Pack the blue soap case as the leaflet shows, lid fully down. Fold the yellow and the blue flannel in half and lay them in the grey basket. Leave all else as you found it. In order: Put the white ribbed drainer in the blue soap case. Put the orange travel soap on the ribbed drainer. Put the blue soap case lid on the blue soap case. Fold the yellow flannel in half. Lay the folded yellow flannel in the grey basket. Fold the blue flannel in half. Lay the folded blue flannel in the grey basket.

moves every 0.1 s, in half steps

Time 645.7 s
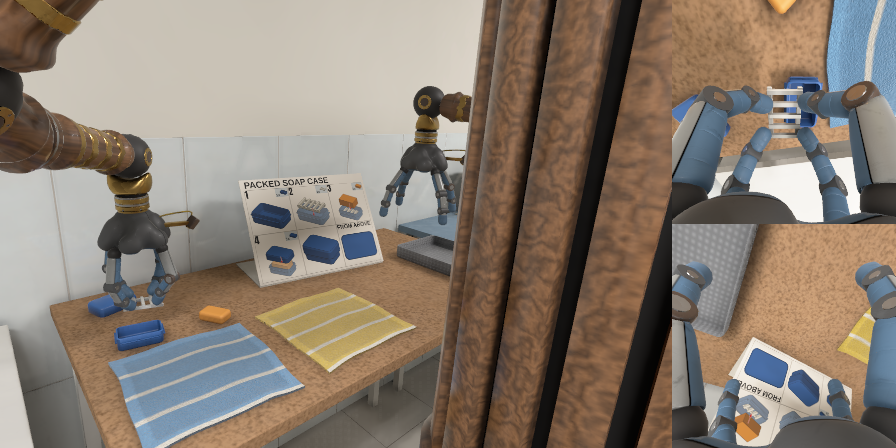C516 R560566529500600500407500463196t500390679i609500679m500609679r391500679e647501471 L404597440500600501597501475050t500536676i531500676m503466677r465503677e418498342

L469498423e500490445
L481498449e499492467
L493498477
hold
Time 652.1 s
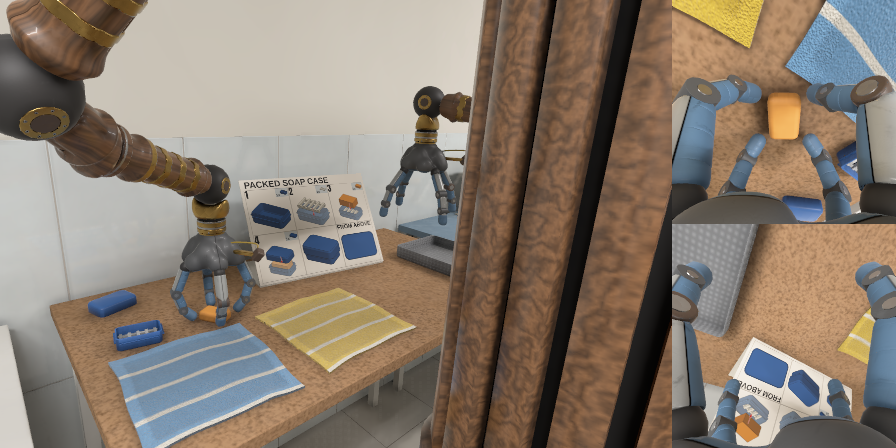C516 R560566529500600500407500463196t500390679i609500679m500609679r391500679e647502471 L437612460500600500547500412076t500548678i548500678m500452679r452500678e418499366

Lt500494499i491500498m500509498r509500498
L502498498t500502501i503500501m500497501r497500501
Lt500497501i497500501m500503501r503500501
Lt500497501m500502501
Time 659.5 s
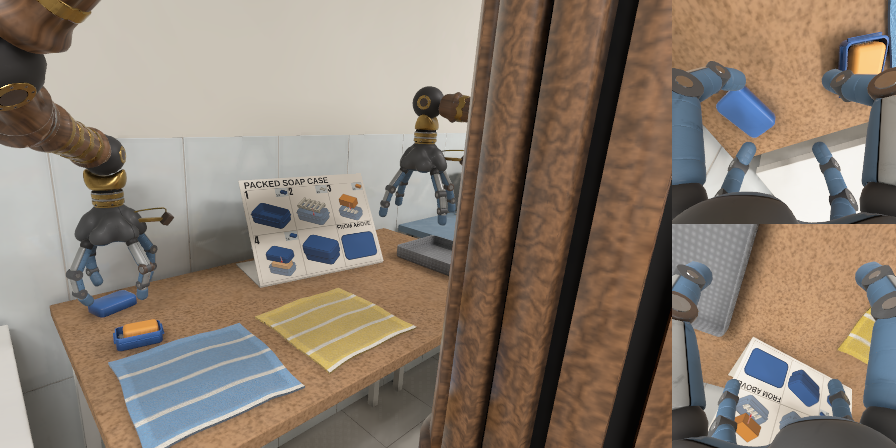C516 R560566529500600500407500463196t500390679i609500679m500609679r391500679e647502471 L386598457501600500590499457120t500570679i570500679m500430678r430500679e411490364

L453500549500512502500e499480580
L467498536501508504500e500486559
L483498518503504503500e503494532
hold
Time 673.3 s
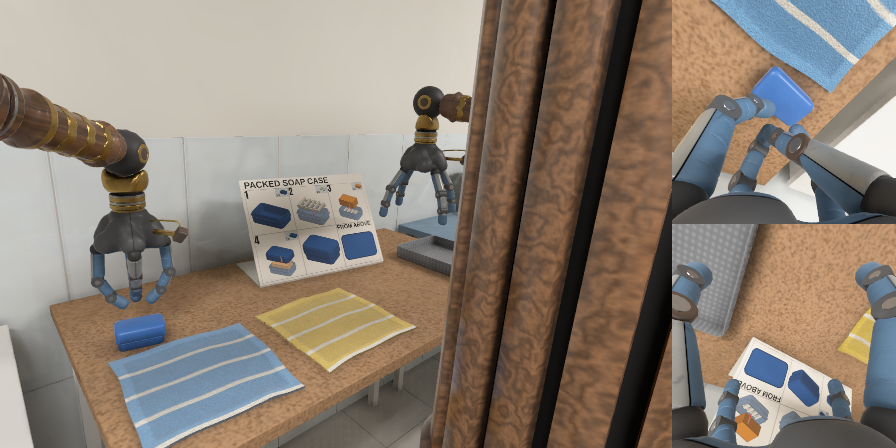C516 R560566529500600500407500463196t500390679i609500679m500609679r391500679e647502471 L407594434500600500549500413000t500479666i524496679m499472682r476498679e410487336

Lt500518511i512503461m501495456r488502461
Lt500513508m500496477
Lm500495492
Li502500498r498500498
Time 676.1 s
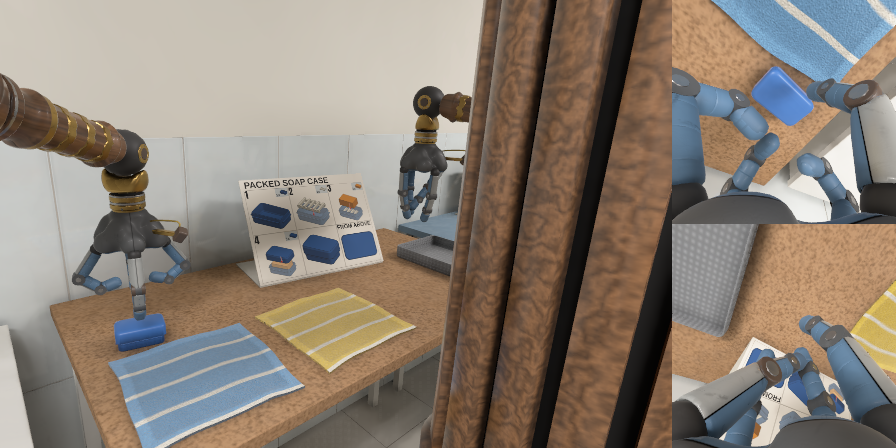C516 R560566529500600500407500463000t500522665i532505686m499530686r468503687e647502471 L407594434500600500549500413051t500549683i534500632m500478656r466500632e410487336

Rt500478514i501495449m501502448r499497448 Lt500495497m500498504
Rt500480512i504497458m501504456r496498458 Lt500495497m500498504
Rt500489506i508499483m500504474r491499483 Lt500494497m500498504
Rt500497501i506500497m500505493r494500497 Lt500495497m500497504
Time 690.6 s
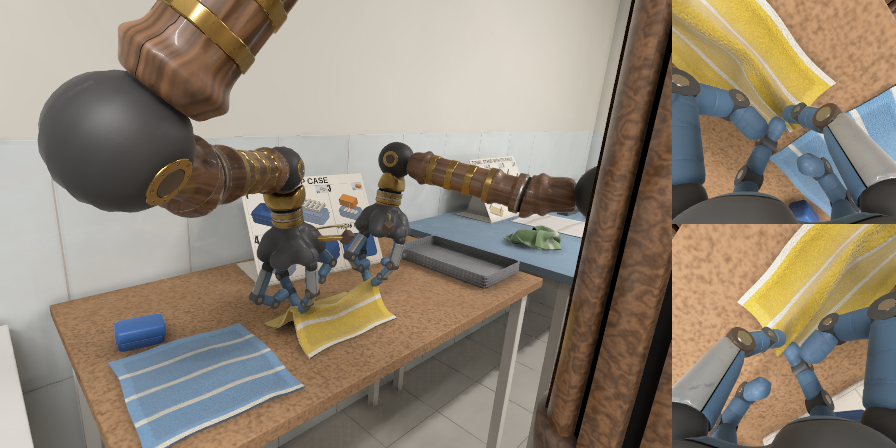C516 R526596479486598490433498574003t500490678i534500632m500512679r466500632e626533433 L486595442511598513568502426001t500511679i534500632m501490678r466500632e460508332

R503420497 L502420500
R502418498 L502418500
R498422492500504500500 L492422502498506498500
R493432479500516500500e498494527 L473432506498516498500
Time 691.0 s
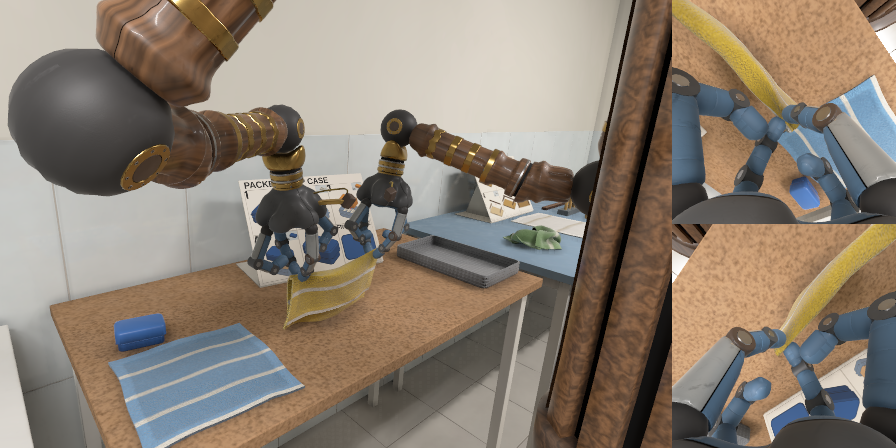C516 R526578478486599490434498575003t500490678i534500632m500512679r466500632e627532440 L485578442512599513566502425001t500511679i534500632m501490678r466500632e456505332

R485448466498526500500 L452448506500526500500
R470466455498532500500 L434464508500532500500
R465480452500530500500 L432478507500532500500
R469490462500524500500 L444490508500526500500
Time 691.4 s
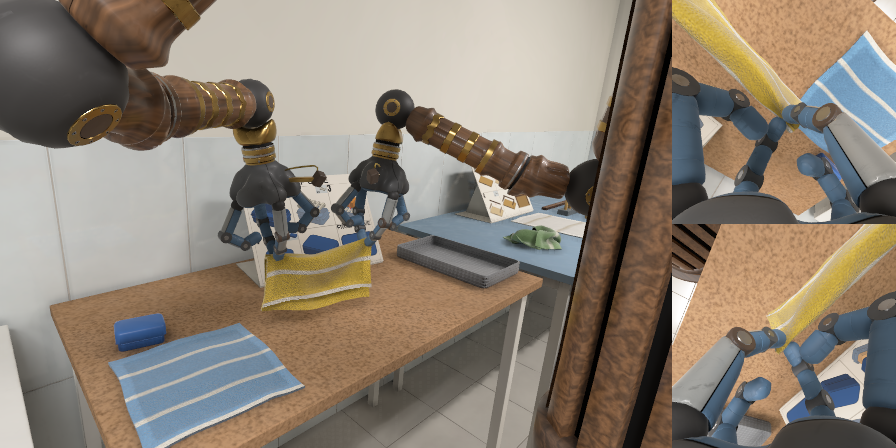C516 R520570470484599493452498587003t500490678i534500632m500512679r466500632e624532440 L472570444514599509548501412001t500511679i534500632m500491678r466500632e446496335

R482498475500518500500 L464496506500516500500
R496500489 L488498503500508500500
hold
Lm500506496
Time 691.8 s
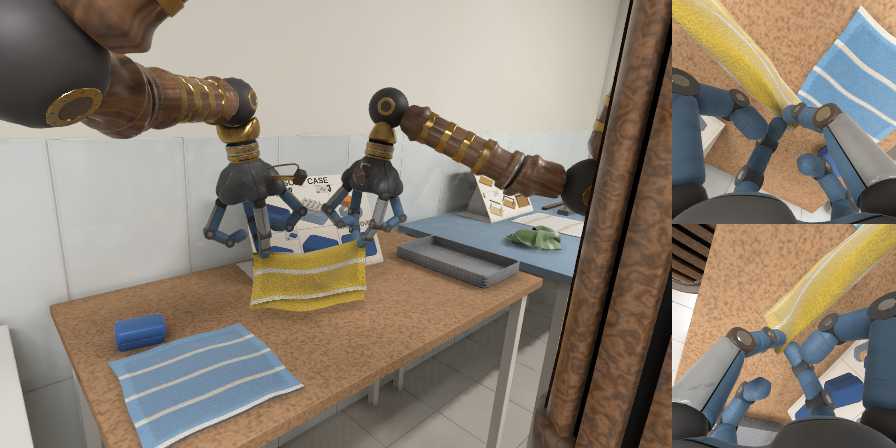C516 R517570467484599495459498591003t500490678i534500632m501512679r466500632e623532440 L467569445516598508541501409000t500511679i534500632m500491678r466500632e443493336

hold
hold
B501498497
B503495490
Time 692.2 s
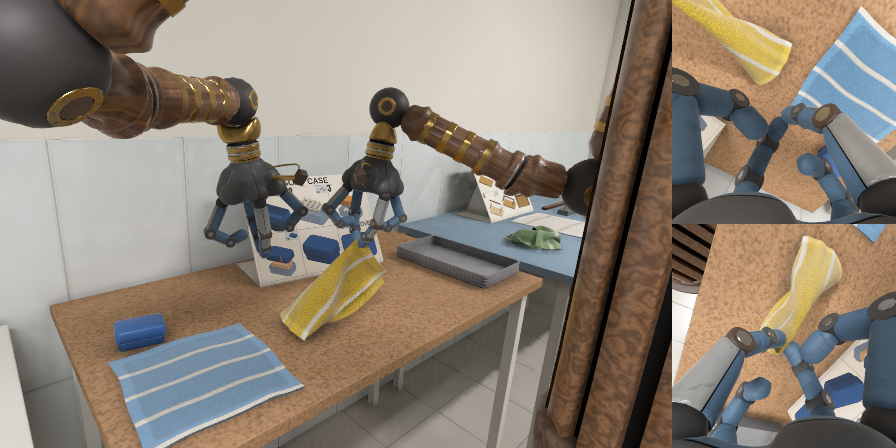C516 R517570467484599495459498591003t500490678i534500632m501512679r466500632e623532440 L467570445516598508541501409000t500510678i534500632m500493676r466500632e443493337

B506489478
R507500503498500502500 L505498503 B510483466
B513477454
B515472445
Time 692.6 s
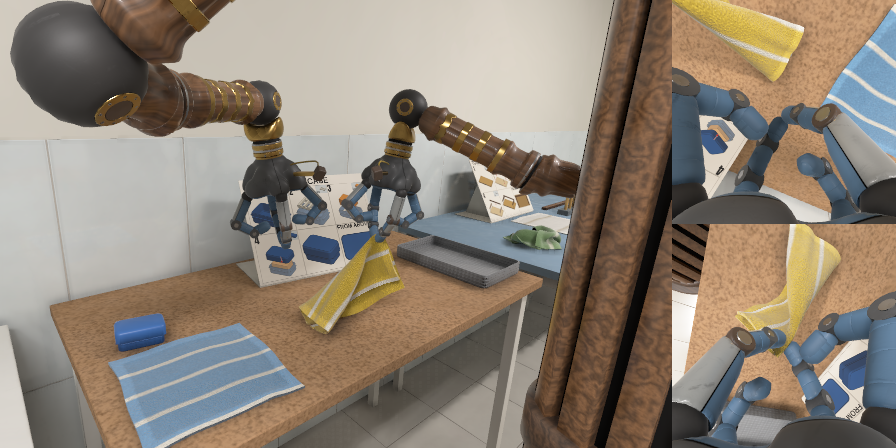C516 R531570480483598496468498595003t500490678i534500632m501512679r466500632e634532442 L479569463516598507532501405000t500510678i534500632m500493676r466500632e445493358

B517468437
B519465431
B520463426
B520461424
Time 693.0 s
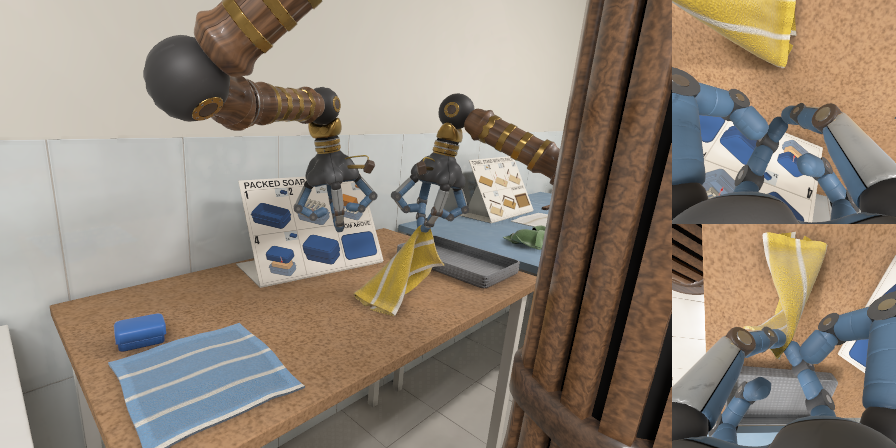C516 R564570505482598499488499599003t500490678i534500632m501512679r466500632e657532446 L510570499517598503512501401000t500509678i534500632m500493676r466500632e454493402

B520461423
B519463425
R503498495 B518465430
B517468436
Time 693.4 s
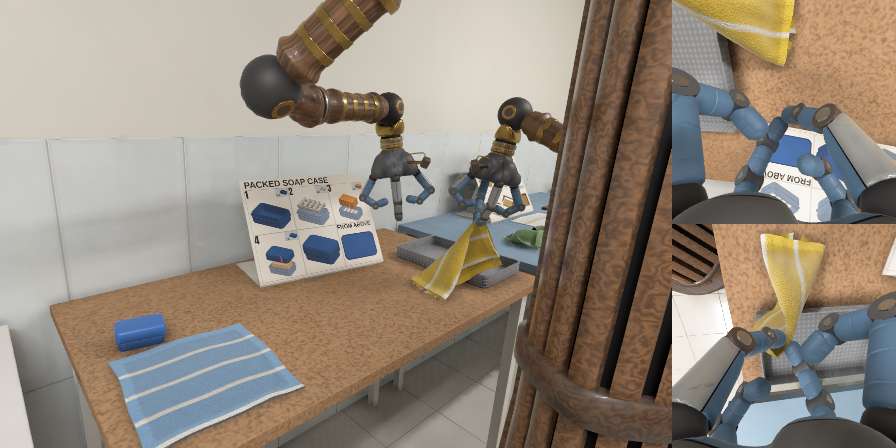C516 R605570523482598503511499599003t500490678i534500632m502512679r466500632e682532444 L551570529517599499489501401000t500509678i534500632m500493676r466500632e475493447

B516472444
B513477453
B510483464
B506489476
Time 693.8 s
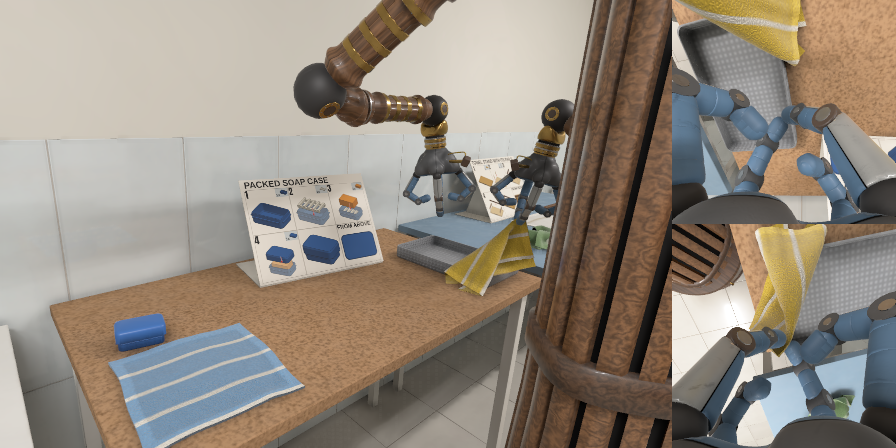C516 R631570529483598505524499597003t500490678i534500632m502512679r466500632e698532440 L578570542517599496476501403000t500509678i534500632m500493676r466500632e493493473

B503494489
hold
hold
hold
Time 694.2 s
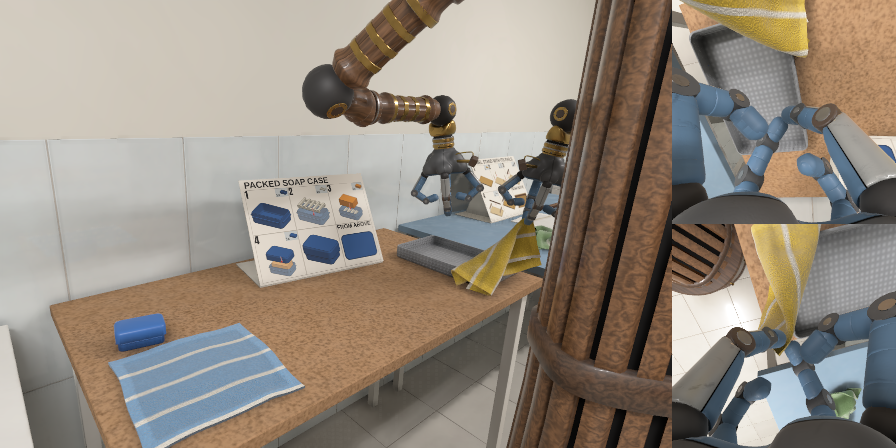C516 R637569529483598506527499596003t500490678i534500632m502512679r466500632e700532440 L584569544517599496473501404000t500510678i534500632m500493676r466500632e496493476

hold
hold
hold
hold
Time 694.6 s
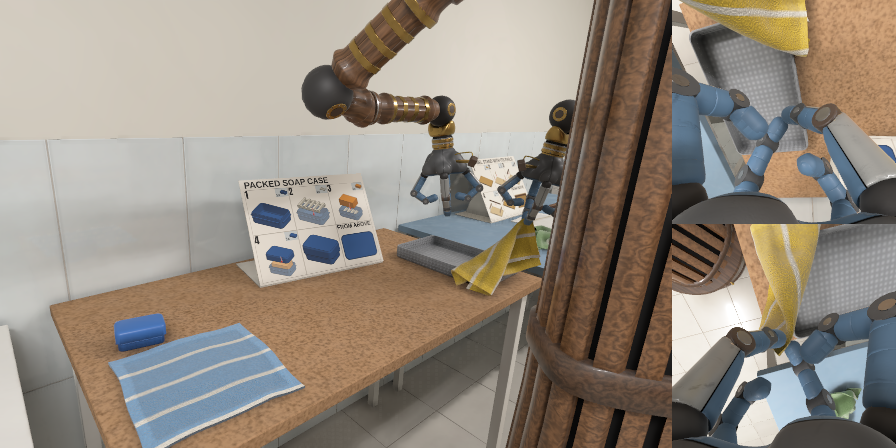C516 R637570530483598506527499596003t500490678i534500632m502512679r466500632e700532440 L585570545517598496473501404000t500510678i534500632m500493676r466500632e496493477

hold
hold
hold
hold
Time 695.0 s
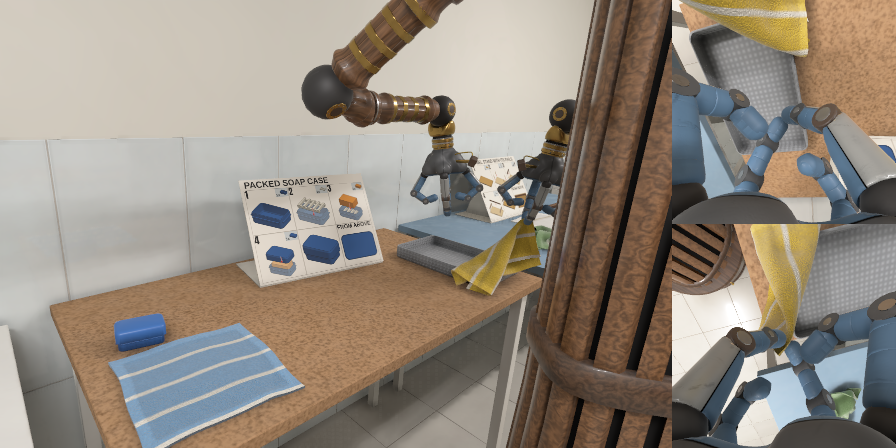C516 R637570529483598506527499596003t500490678i534500632m502512679r466500632e700532440 L584570545517598496473501404000t500510678i534500632m500493676r466500632e496493477

hold
hold
hold
hold
R479482486 L474502485500498500500
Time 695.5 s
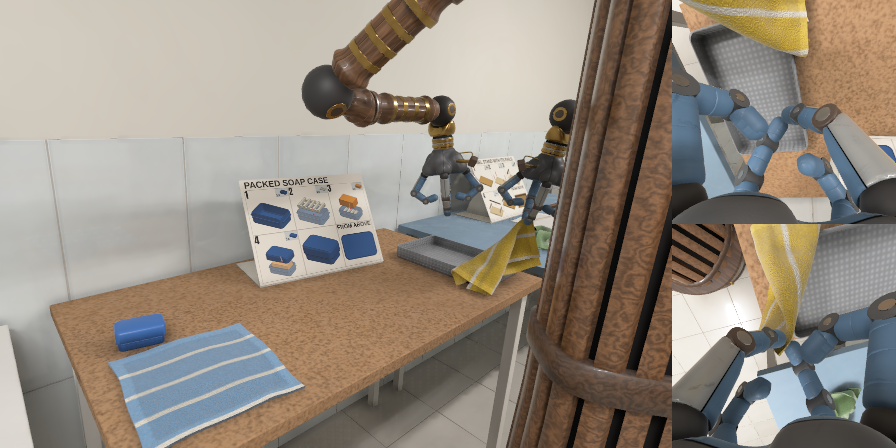C516 R637570529483598506527499596003t500490678i534500632m502512679r466500632e700532440 L584570545517598496473501404000t500510678i534500632m500493676r466500632e496493477

R454466477500502502500 L447504473500496500500
R441458472500504502500 L429506466500494500500
R439458472 L425506465500494500500
R441458472500502502500 L425508465500494500500
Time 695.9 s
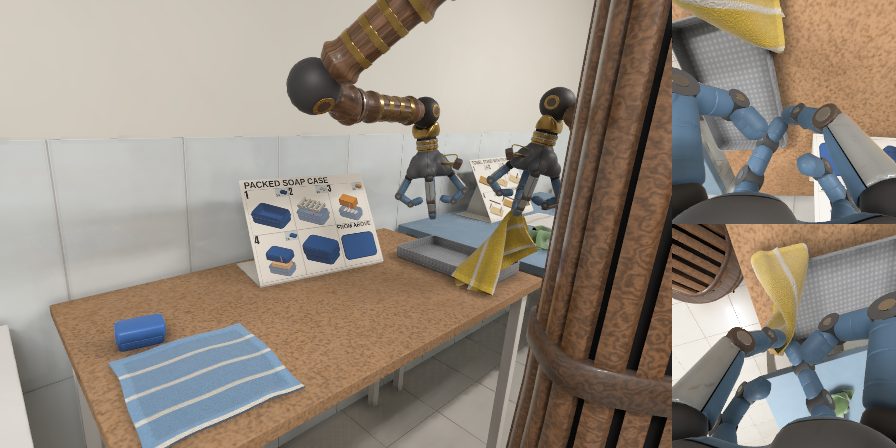C516 R625562524483598507529498596003t500490678i534500632m502512679r466500632e701531447 L570571538517598497477501403000t500509678i534500632m500493676r466500632e489490464

R443458473501504504500 L427508465500494500500
R441456474 L427508465500494500500
R439458474500502502500e494482559 L425506465e468468446
R434462471500502502500e488480558 L425508465500496502500e457442462
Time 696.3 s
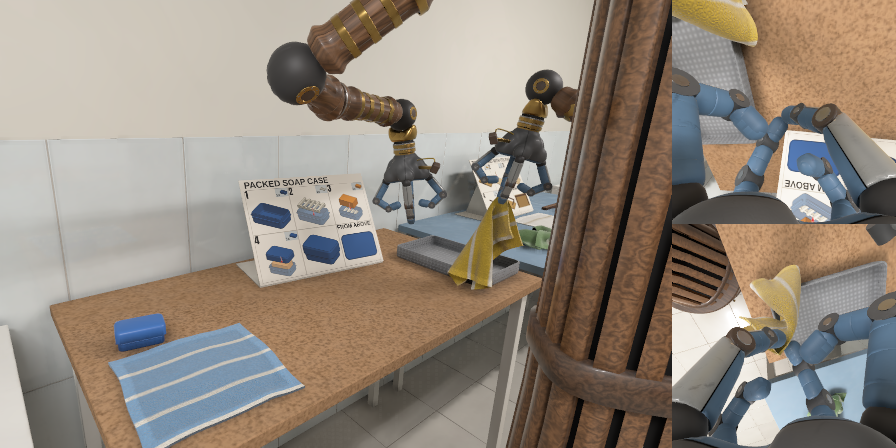C516 R611552519482598508531498595003t500490678i534500632m502512679r466500632e699528457 L554573531518598498480502402000t500509678i534500632m500493676r466500632e482485449

R433466474501504504500e479480554 L423508465498494502500e448420478
R427472475501506504500 L425506465498494500500e448410487
R425478475500510502500 L425506465500494500500e454410487
R421484476498516500500 L425506465500494500500e465422479
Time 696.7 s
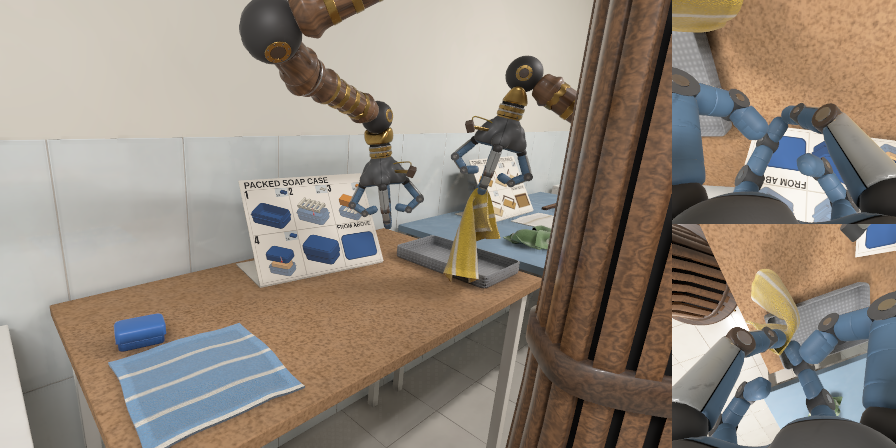C516 R595546514482598509536498593003t500490678i534500632m503512679r466500632e693523468 L537575524517599499485501401000t500509678i534500632m500493676r466500632e471467444

R419490476498518500500 L425506465500494500500e471428480
R417494477500518502500 L425506463500494500500e480446472
R417496477500518502500 L425506463500494500500e482446475
R417496477500518502500 L425506465500494500500e484444481
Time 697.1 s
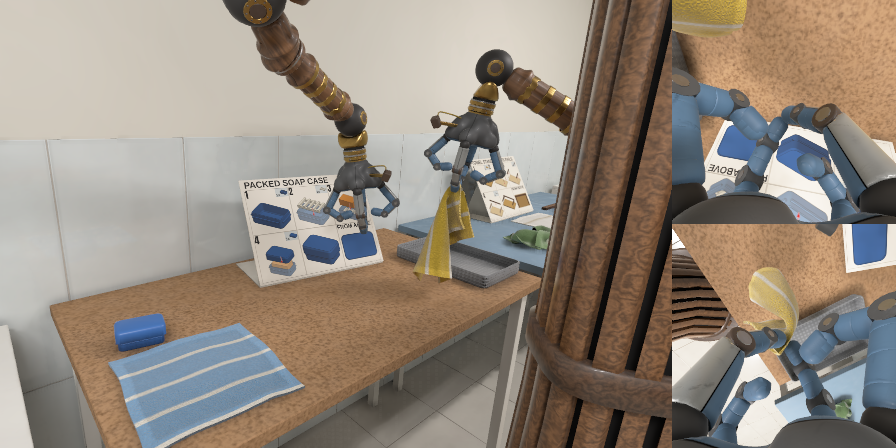C516 R576545509484598510549499587003t500490678i534500632m503512679r466500632e680518477 L520577516517599500490501401000t500509678i534500632m500493676r466500632e466453438

R418496479500516502500 L425506465500494500500e489456476
R418496479500516500500 L427508465500494500500e492466473
R418496479500516500500 L427508465500494500500e491456486
R418496479500516502500 L425506463500494500500e493460485
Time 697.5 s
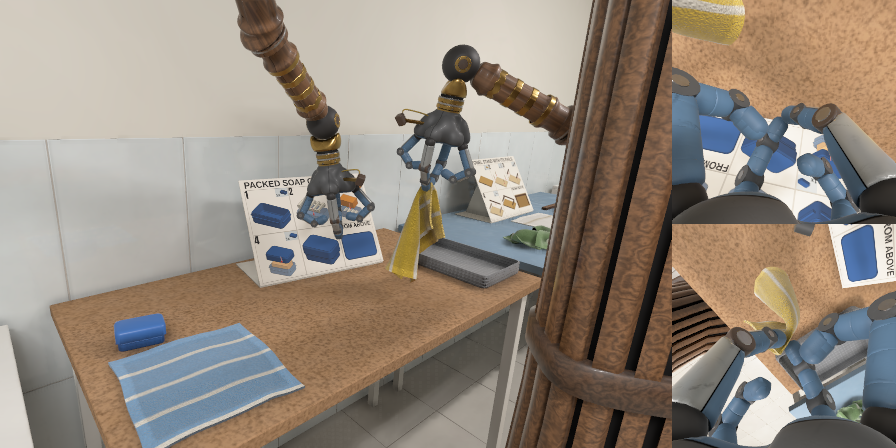C516 R557544505487598512560498580003t500490678i534500632m503512679r466500632e664511482 L503580509518598500494501400000t500509678i534500632m500493676r466500632e464443433

R420496478500518502500 L423506465500494500500e497476476
R418496479500518502500 L427506465500494500500e498480480
R420496480500516502500 L429506464500494502500e497478488
R433496484500514502500 L438506470500496502500e497478497
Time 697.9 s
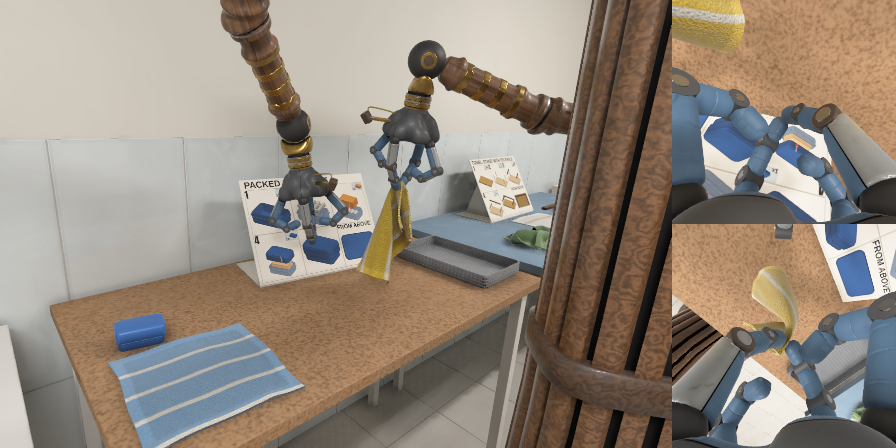C516 R539544500489599513570499572003t500490678i534500632m503512679r466500632e647503483 L486581502517598501499502400000t500509678i534500632m500493676r466500632e463437428

R448496487500510502500 L452504478500496500500e498484500
R474498491500506502500 L477500489e499494504
L495498495
hold
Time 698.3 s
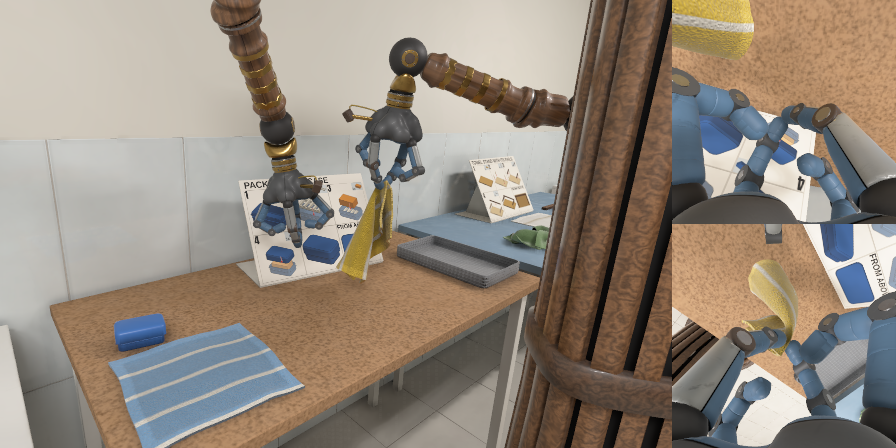C516 R531543498489599513573499568003t500490678i534500632m503512679r466500632e641499482 L479582499518598502501502400000t500509678i534500632m500493676r466500632e463434428

hold
hold
hold
R500500500
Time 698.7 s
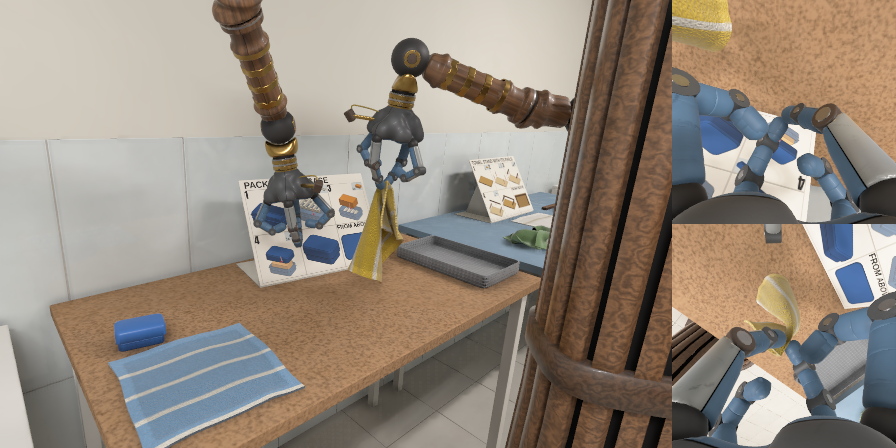C516 R531543499489598513573499568003t500490678i534500632m503512679r466500632e641499482 L480582499518598502501502400000t500509678i534500632m500493676r466500632e463434428

hold
R502498500
hold
hold
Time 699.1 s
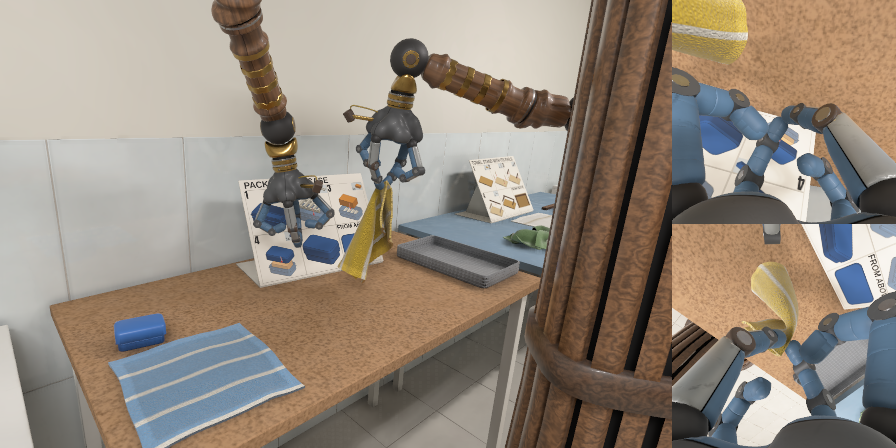C516 R531543499489598513573499568003t500490678i534500632m503512679r466500632e641499482 L479582499518598502501501400000t500509678i534500632m500493676r466500632e463434428

hold
hold
hold
hold
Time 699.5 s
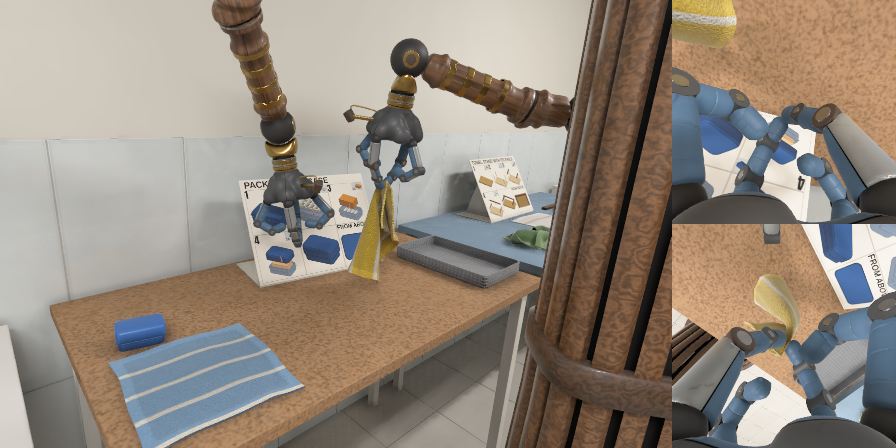C516 R531543499489598513573499568003t500490678i534500632m503512679r466500632e641499482 L479582499518598502501501400000t500509678i534500632m500493676r466500632e463434428

hold
hold
hold
hold
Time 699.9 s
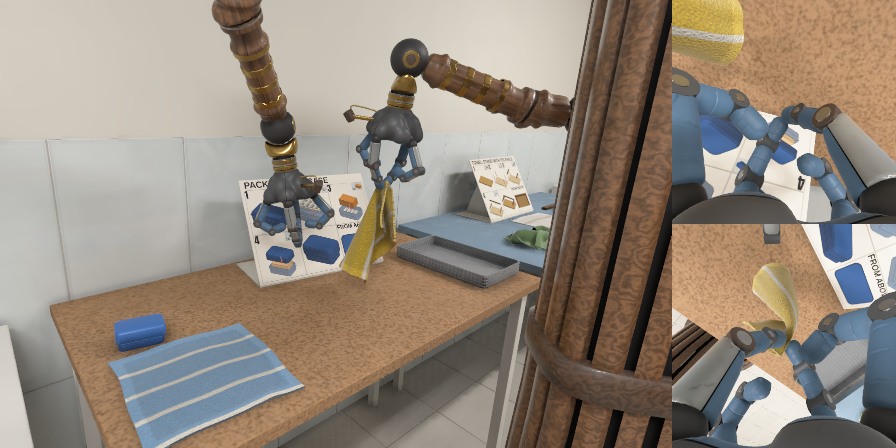C516 R531543499489598513573499568003t500490678i534500632m503512679r466500632e641499482 L480582499518598502501501400000t500509678i534500632m500493676r466500632e463434428

hold
hold
hold
hold
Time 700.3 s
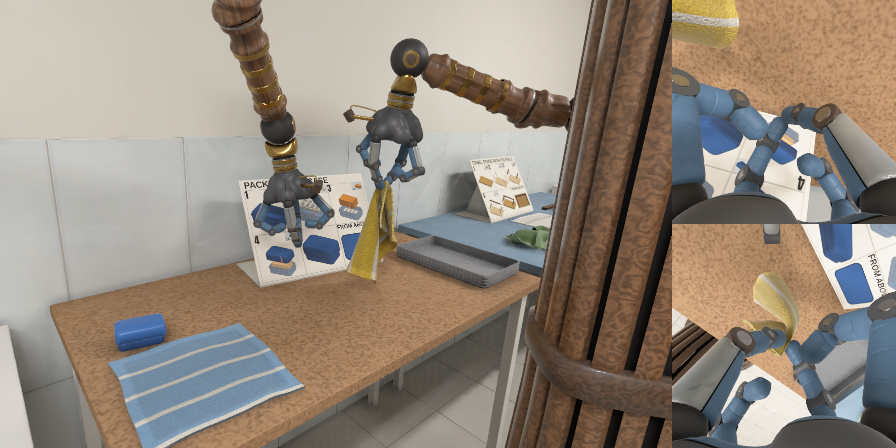C516 R531543499489598513573499568003t500490678i534500632m503512679r466500632e641499482 L480582499518598502501501400000t500509678i534500632m500493676r466500632e463434428

hold
hold
hold
hold
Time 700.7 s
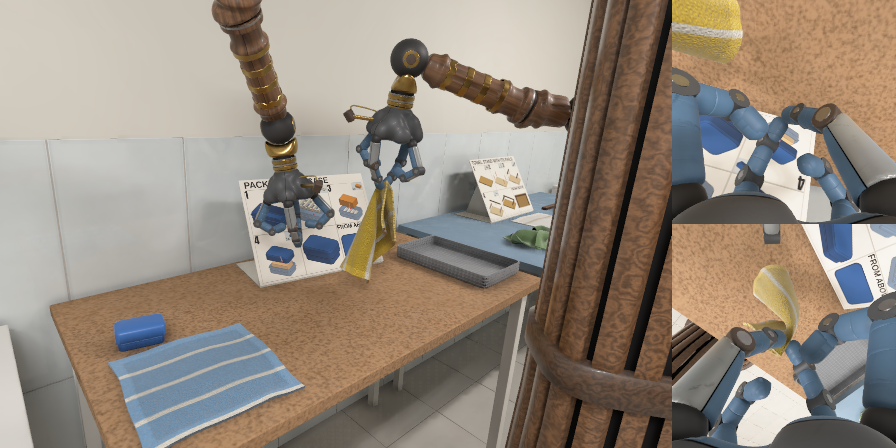C516 R531543499489598513573499568003t500490678i534500632m503512679r466500632e641499482 L480582499518598502501501400000t500509678i534500632m500493676r466500632e463434428

hold
hold
hold
hold
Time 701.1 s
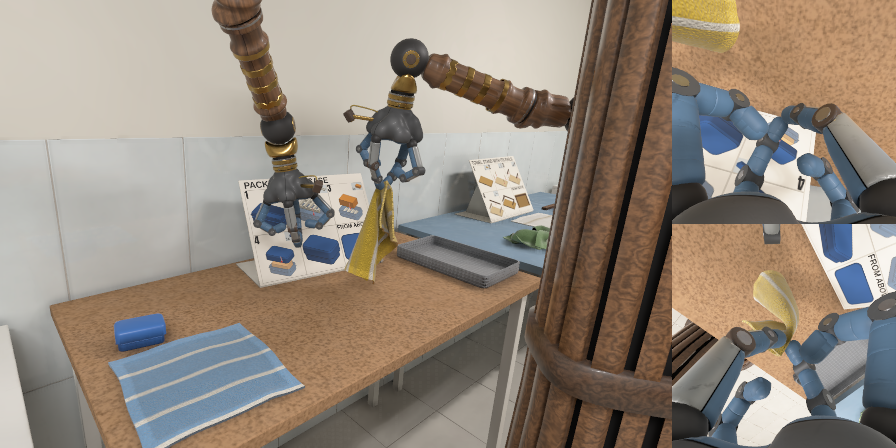C516 R531543499489598513573499568003t500490678i534500632m503512679r466500632e641499482 L480582499518598502501501400000t500509678i534500632m500493676r466500632e463434428

hold
hold
hold
hold
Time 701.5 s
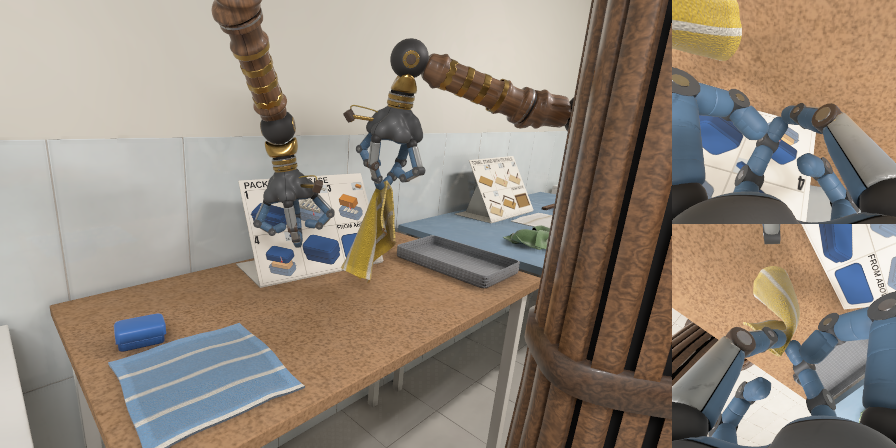C516 R531543499489598513573499568003t500490678i534500632m503512679r466500632e641499482 L480582499518598502501501400000t500509678i534500632m500493676r466500632e463434428

hold
hold
hold
hold
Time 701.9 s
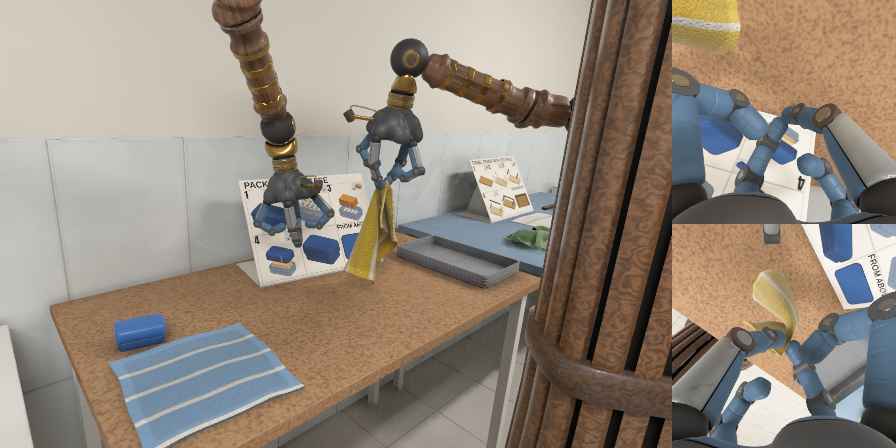C516 R531543499489598513573499568003t500490678i534500632m503512679r466500632e641499482 L480582499518598502501501400000t500509678i534500632m500493676r466500632e463434428

hold
hold
hold
hold
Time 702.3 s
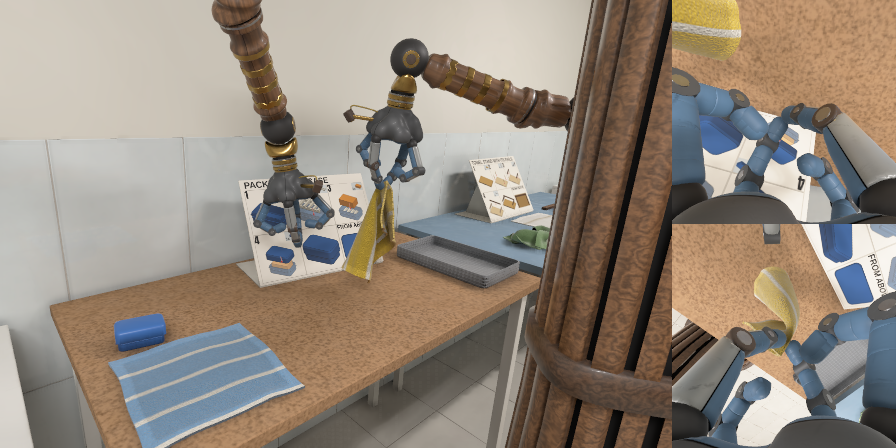C516 R531543499489598513573499568003t500490678i534500632m503512679r466500632e641499482 L480582499518598502501501400000t500509678i534500632m500493676r466500632e463434428

hold
hold
hold
hold
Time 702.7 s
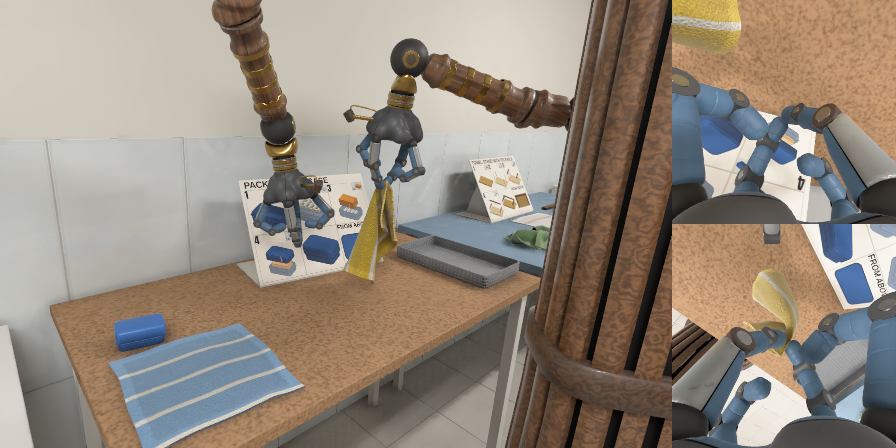C516 R531543499489598513573499568003t500490678i534500632m503512679r466500632e641499482 L480582499518598502501501400000t500509678i534500632m500493676r466500632e463434428

hold
hold
hold
hold
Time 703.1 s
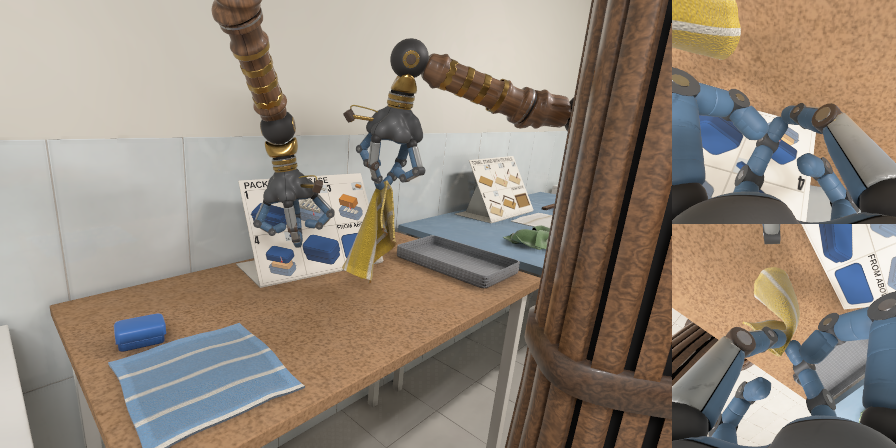C516 R531543499489598513573499568003t500490678i534500632m503512679r466500632e641499482 L480582499518598502501501400000t500509678i534500632m500493676r466500632e463434428

hold
hold
hold
hold
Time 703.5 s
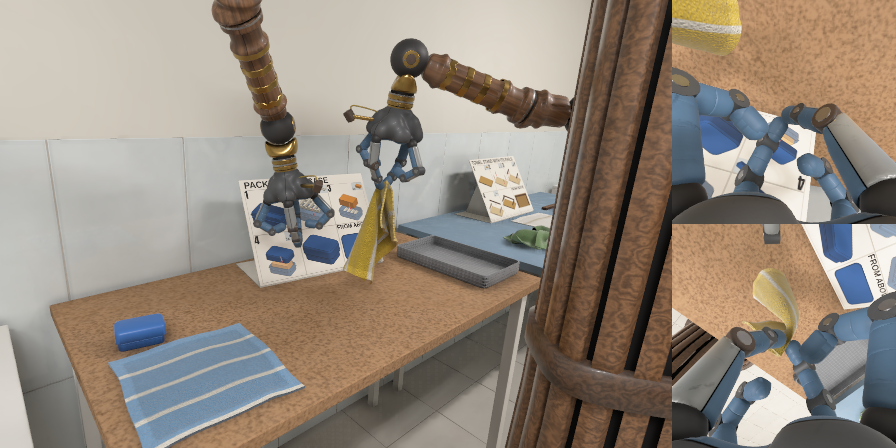C516 R531543499489598513573499568003t500490678i534500632m503512679r466500632e641499482 L480582499518598502501501400000t500509678i534500632m500493676r466500632e463434428

hold
hold
hold
hold
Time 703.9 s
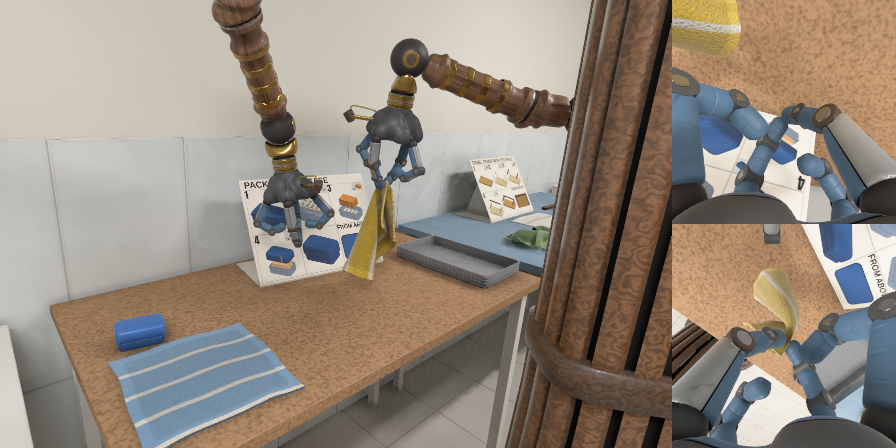C516 R531543499489598513573499568003t500490678i534500632m503512679r466500632e641499482 L480582499518598502501501400000t500509678i534500632m500493676r466500632e463434428

hold
hold
R535508499499494496500 L520500498
R567518498497490495500 L540504497
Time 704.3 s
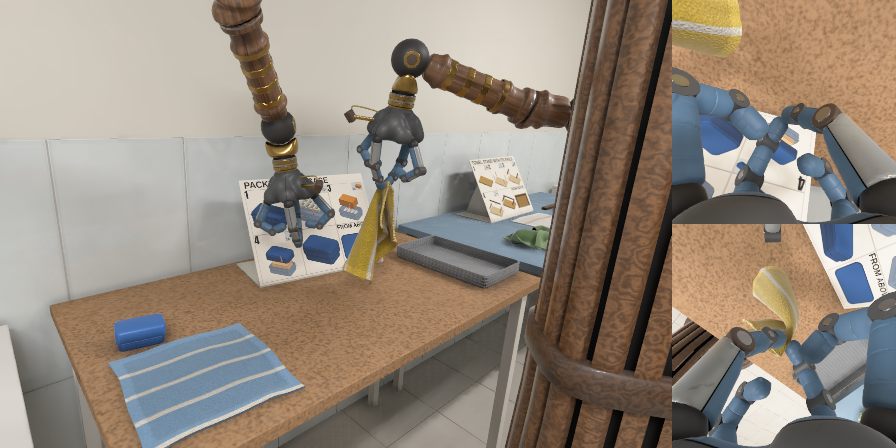C516 R534544499490599513572498569003t500490678i534500632m503512679r466500632e643500482 L481582499518598502501502400000t500509678i534500632m500493676r466500632e463435429

R584522500497488495500 L553508497
R588524499497486495500 L557508498
R586528500495484495500e562532495 L559510498
R586532500494482493500e562530493 L556510496
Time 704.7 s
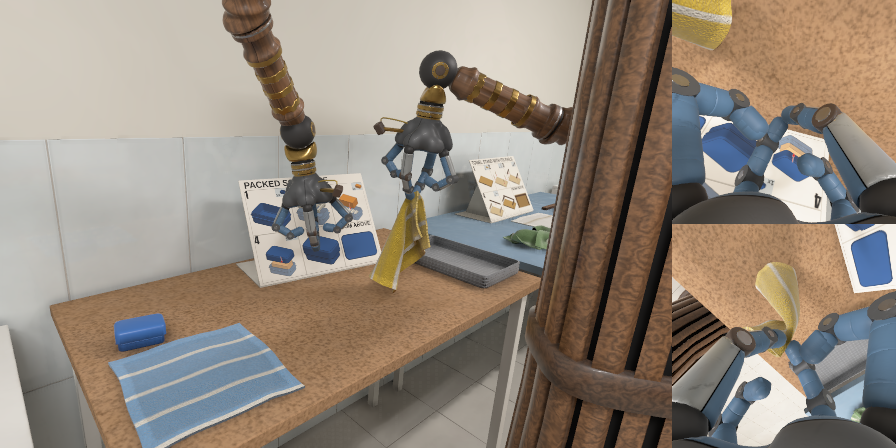C516 R552550499491599509564499577003t500490678i534500632m503512679r466500632e658510480 L492585499517598502501501400000t500509678i534500632m500493676r466500632e463437430

R584536500496480493500e559530487 L554510496
R582540499496480493500e559530481 L557510498e503520516
R580544499497480495500e558530475 L557510498e503522516
R576550500499478496500e557530469 L559508498500498500500
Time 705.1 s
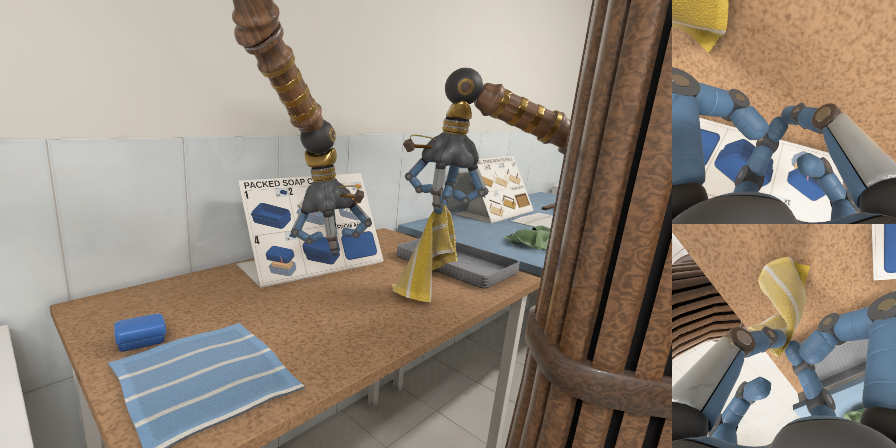C516 R569558500494600505552499586003t500490678i534500632m503512679r466500632e672517475 L504587499517598502501502400000t500509678i534500632m500493676r466500632e463442433

R569558499499476496500e554528464 L556508496
R565564498500476498500e551526460 L556510496
R559568500500476498500 L556510496
R555572500500476498500 L557510498
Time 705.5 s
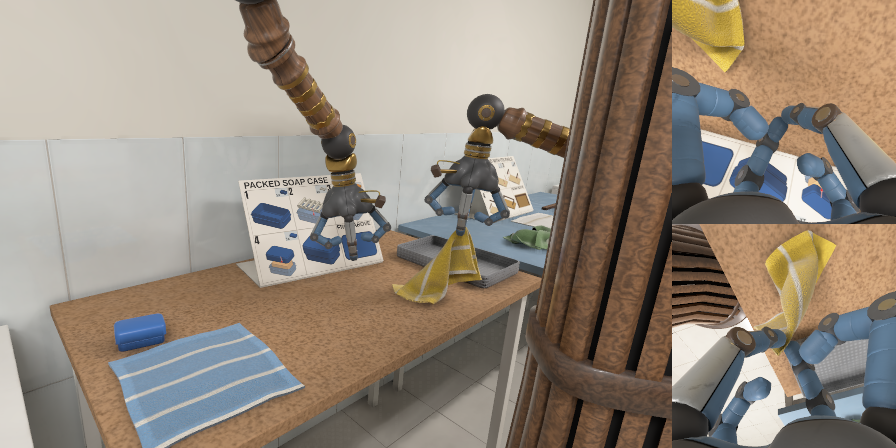C516 R584572500494600504535499594003t500490678i534500632m502512679r466500632e685524465 L517590499517598502502501400000t500509678i534500632m500493676r466500632e465448433

R549576500502472498500 L557510498
R541578499502470500500 L557510498
R536580498500470500500e525510472 L555508498e506522529
R535578499500470500500e522506481 L551508497e503510544
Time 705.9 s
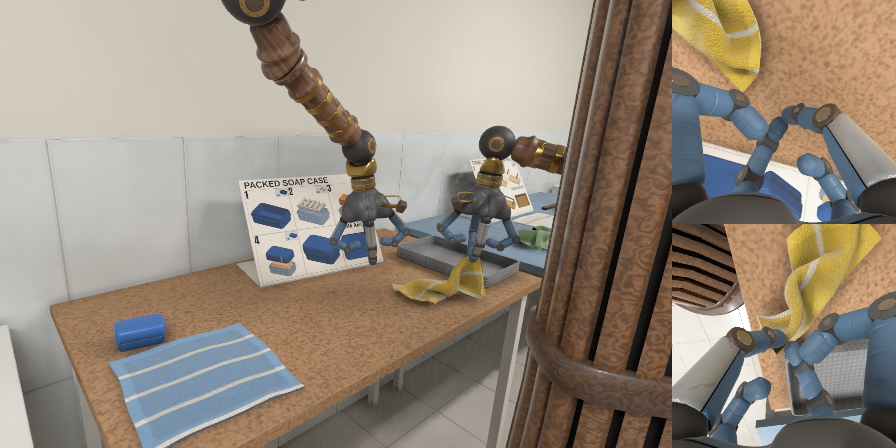C516 R592588500493600503516498599003t500490678i534500632m501512679r466500632e692528455 L527592499517598502502501400000t500509678i534500632m500493676r466500632e467455436

R531570500500474500500e517506484 L543506499e503510534
R524554497500480500500 L532504497e505514515
R514528497 L516502497e503510505
R505506497502498500500 Le500502502
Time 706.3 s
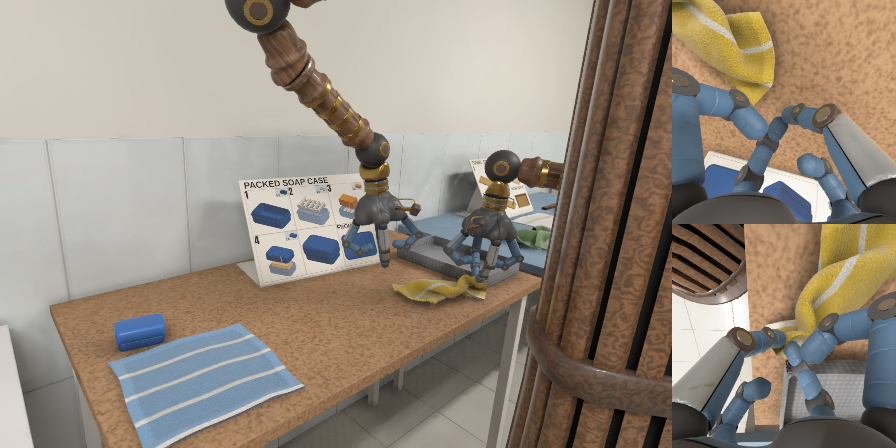C516 R597602501493600501499499600003t500490679i534500632m501512679r466500632e695530451 L535593499517599502502501400000t500509678i534500632m500493676r466500632e467458440

hold
R502498498
hold
hold
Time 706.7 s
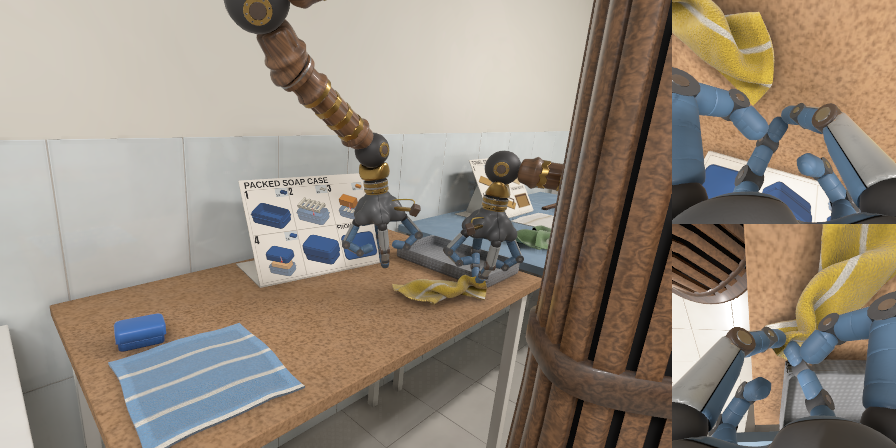C516 R597602501493600502498498600003t500490679i534500632m501512679r466500632e695530451 L535594499517598502502501400000t500509678i534500632m500493676r466500632e467458440

hold
R502498498
hold
L502498500
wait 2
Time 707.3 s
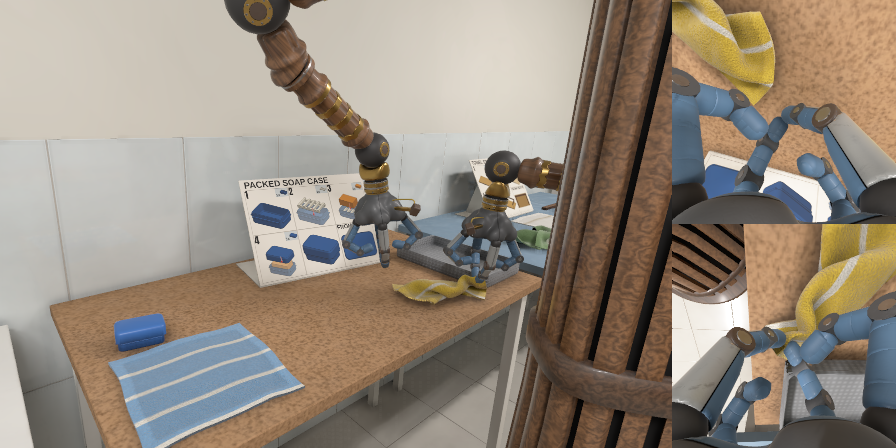C516 R597602501493600502499498600003t500490679i534500632m501512679r466500632e695530451 L535594499517598502502501400000t500509678i534500632m500493676r466500632e467458440

Lt500512502m500493501
hold
Lt500512502
Lt500512502m500493501
